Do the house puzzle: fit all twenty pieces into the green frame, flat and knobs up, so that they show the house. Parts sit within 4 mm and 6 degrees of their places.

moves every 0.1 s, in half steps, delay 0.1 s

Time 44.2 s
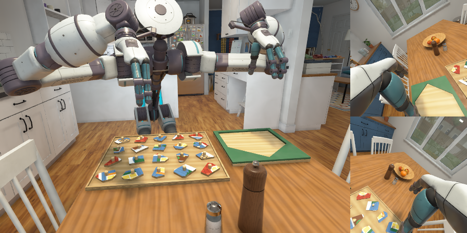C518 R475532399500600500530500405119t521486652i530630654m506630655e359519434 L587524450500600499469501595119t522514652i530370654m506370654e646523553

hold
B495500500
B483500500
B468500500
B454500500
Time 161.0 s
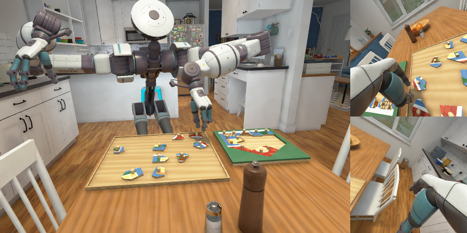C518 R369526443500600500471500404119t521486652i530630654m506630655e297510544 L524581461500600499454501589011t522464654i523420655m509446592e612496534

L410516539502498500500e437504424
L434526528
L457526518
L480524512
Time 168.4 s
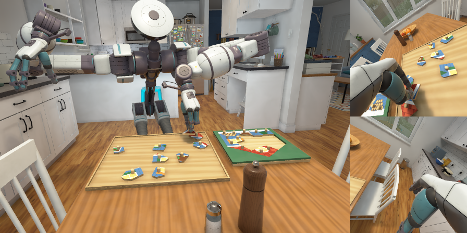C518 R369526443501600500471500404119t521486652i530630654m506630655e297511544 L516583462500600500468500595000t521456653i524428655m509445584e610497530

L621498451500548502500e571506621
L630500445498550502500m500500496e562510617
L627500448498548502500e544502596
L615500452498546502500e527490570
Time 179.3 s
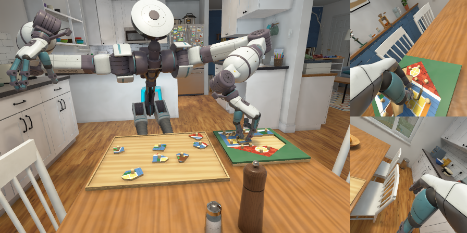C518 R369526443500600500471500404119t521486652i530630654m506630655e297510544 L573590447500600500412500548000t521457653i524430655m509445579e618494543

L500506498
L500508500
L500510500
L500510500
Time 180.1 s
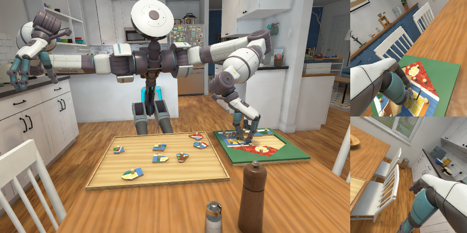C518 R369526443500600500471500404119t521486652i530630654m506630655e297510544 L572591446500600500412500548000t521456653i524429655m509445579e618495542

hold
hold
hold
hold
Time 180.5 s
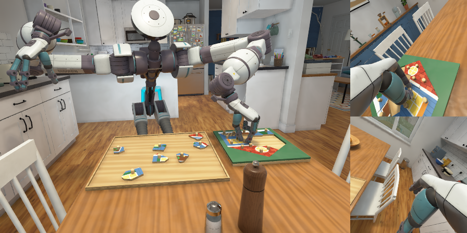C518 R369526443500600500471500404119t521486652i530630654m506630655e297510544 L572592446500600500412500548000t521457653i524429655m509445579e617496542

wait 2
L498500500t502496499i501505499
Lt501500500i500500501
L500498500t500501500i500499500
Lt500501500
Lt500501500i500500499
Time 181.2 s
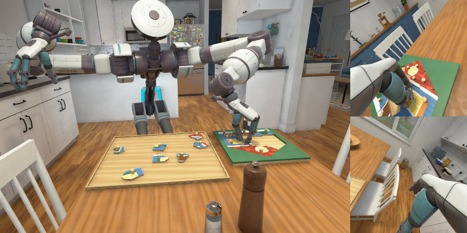C518 R369526443500600500471500404119t521486652i530630654m506630655e297510544 L572592446500600500412500548001t521458653i524428656m509445579e617496542

Lt500501500i500499500
L500496500t500505500i499495499m500500501
L500492500t501508500i499490499m500501506
L500478498t501506500i499493499m500501505
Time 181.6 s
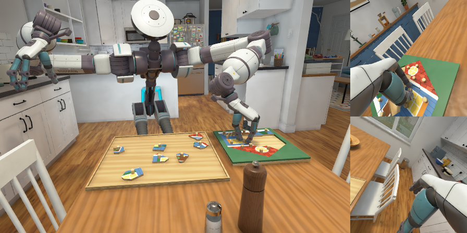C518 R369526443500600500471500404119t521486652i530630654m506630655e297510544 L572592446500600500412500548004t520460653i524426655m509445579e617496542

L498466498t501502500m499500509e499478506
L488456500500504500500t500499500m499500506e497472507
L472456503500508500500m500500506e494476501
L434470504500520500500e487484486
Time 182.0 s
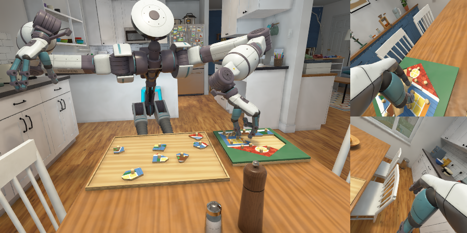C518 R369526443500600500471500404119t521486652i530630654m506630655e297511544 L571585446500600500413500549012t521465653i523419654m508446589e617492543

L397488503500530500500m500500503e478488467
L371500506500538500500e467486453
L363502505500540500500e462490446
L373506505500538500500e462492448
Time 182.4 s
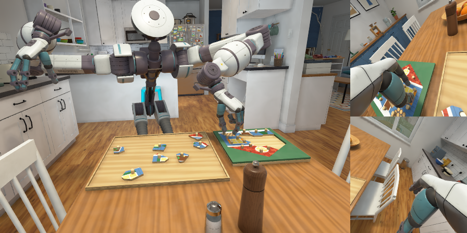C518 R369526443500600500471500404119t521486652i530630654m506630655e297511544 L552582447500600500424500565011t521464653i523419654m509446592e613489537

L391518506500532502500e465502452
L420524505500524502500
L448528504500516502500
L474524501500508502500
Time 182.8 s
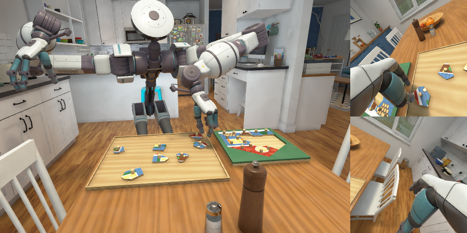C518 R369526443500600500471500404119t521486652i530630654m506630655e297511544 L529584448501600500441501581011t521464653i523419654m508446593e605488527

L490514500500504502500
hold
hold
hold
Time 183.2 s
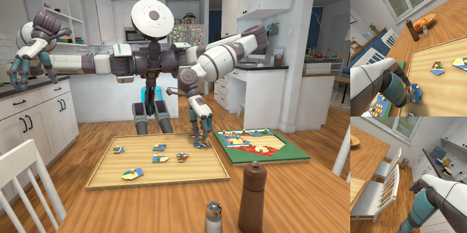C518 R369526443500600500471500404119t521486652i530630654m506630655e297511544 L525588448500600500444500583011t521464653i523419654m508446593e604491524

hold
hold
L500508500
L498514500t500499500
L498520500t500496500i500503500
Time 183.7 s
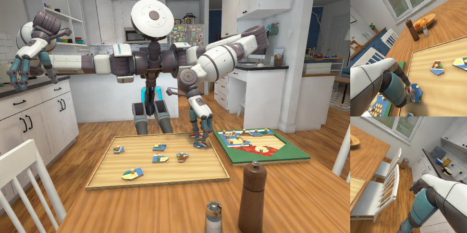C518 R369526443500600500471500404119t521486652i530630654m506630655e297511544 L525589449500600500444500583011t521464653i523419654m508446593e604491525

L500520500e497504494
L500518500t500496500i500503500
L500514500t500496500i500503500
L500510500i500503500
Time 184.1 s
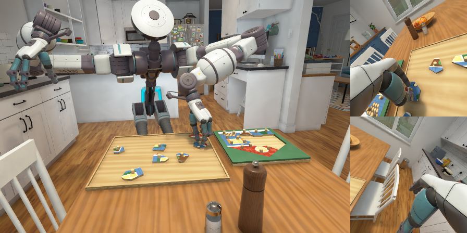C518 R369526443500600500471500404119t521486652i530630654m506630655e297511544 L525593449500600500444500583005t521460653i523422655m508446593e603493523

L502506500t500496500i500504500
Lt500496500i500504500
L500502500t500496500i501504500
Lt500501500i500499500
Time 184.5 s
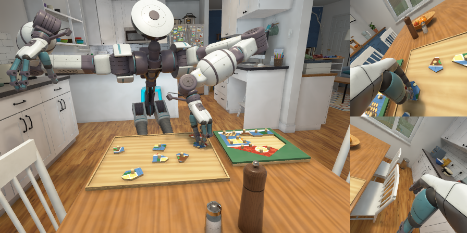C518 R369526443500600500471500404119t521486652i530630654m506630655e297511544 L525593449500600500444500583000t521456653i524426655m508446593e603494523

L500498500t500497499i500503499m500500499
L500480500t501494498i501506498m500500496
L502460498t501491497i501509497
L508446499500506500500m500500496e513470524
L520446498500518500500m500500496e526464544
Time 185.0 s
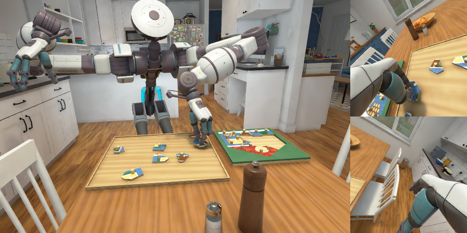C518 R369526443500600500471500404119t521486652i530630654m506630655e297511544 L525590448500600500444500583000t522455653i524427654m508446590e604492524

L546464498500544502500t501492498m500500496e556480581
L573486497502568502500m500500496e578504612
L582496495500572502500m500500496e576516616
L578500494498568502500e555500600
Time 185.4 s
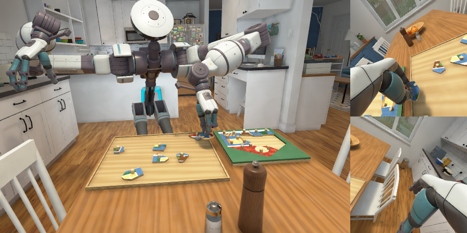C518 R368526443501600500471500404119t521486652i530630654m506630655e297511544 L533582448501600501471500596000t521455653i524427654m509446585e613488539

L570502495501564504500m500500496e537490581
L560500495500556502500e525492560
L554500494498548502500e519498545
L552502495498544502500m500499498e517510536
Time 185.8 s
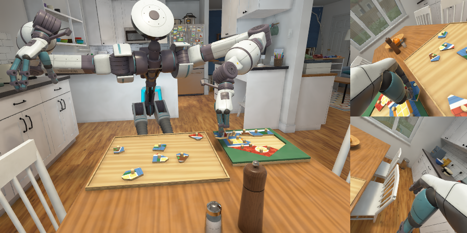C518 R369526443501600500471500404119t521486652i530630654m506630655e297510544 L548582447501600501516499599000t521455653i524427654m509445580e622487555

L550500495500542502500e522540533
L548500495500544502500e526564530
L550502495500544502500e525580526
L552502495500546502500e519580517
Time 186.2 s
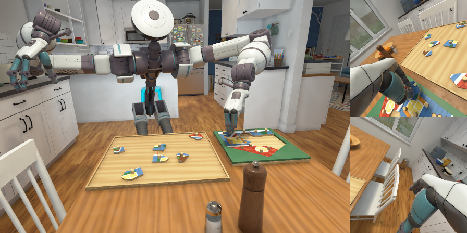C518 R369526443501600500471500404119t521486652i530630654m506630655e297511544 L558582446501600500547500588000t521455653i524427654m509444579e626494562

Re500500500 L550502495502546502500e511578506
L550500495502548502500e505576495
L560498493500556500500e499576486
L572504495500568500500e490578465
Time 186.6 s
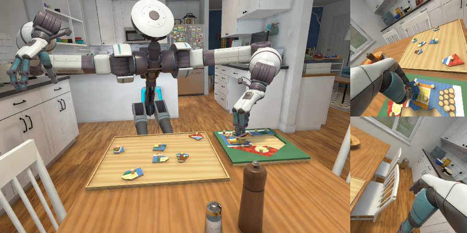C518 R369526443500600500471500404119t521486652i530630654m506630655e297510544 L569581444500600500573500568000t521455653i524427654m509444579e629510564

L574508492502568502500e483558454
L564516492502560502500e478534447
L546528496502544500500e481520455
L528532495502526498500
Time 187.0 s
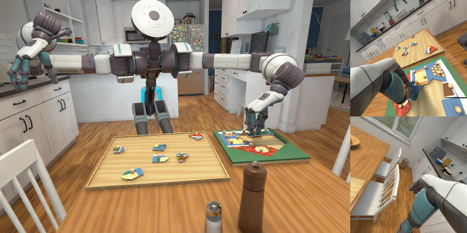C518 R369526443500600500471500404119t521486652i530630654m506630655e297511544 L584583444499600499596501528000t521455653i524427654m509444579e627523557

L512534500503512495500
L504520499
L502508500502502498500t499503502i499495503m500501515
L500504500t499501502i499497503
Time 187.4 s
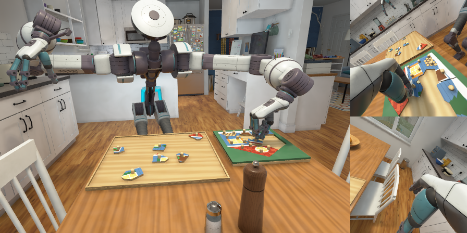C518 R369526443500600500471500404119t521486652i530630654m506630655e297511544 L588589443500600500599500516000t522450652i525432653m509445578e625525553

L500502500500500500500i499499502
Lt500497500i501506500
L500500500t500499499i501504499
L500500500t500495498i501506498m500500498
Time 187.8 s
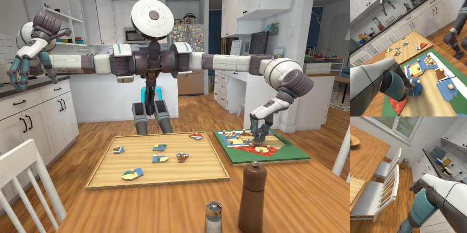C518 R369526443500600500471500404119t521486652i530630654m506630655e297511544 L588590443500600500599500516000t522451653i524430656m509446593e625525553

L500492500t500494498i501505498
L500472500t500501500i500500499
L500452500t500510500i499491500m500500501
L498442502500496500500t500515500i498488500
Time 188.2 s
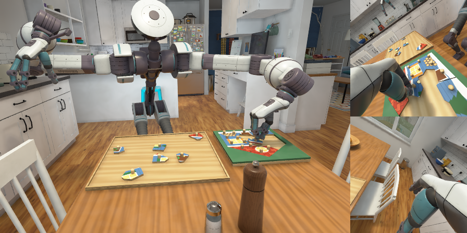C518 R369526443500600500471500404119t521486652i530630654m506630655e297511544 L588587443500600500599500516000t521449653i525432655m509446591e625525553

L495450507500492500500i498489501e507476517
L490474512500486500500
L488498512500482500500t500502501i500498500
L488524512502484500500
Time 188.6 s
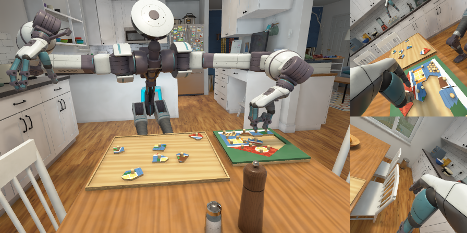C518 R369526443501600500471500404119t521486652i530630654m506630655e297510544 L587577444500600499598500521010t521463653i523421655m509445593e626520556

L492532510500488500500
L497528505
L498514502500496502500
L498506500500498502500
